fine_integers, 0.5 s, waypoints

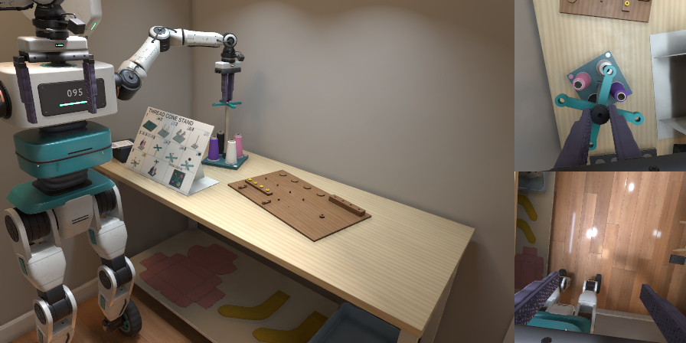R 409 -162 457, 0 0 -100, 0 -100 0, 128. L 99 745 320, 0 0 -100, 1 -100 0, 27. Base. Camera 1286 -567 701, -55 74 -39, 78 62 6
40949,-16223,45748,-31403,32,-9,12800,9908,74454,31986,31402,231,38,2705,0,0,0

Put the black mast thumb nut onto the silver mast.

40955,-16201,45758,-31405,33,-8,12800,9920,74438,31886,31386,-978,27,2105,-1,1,1
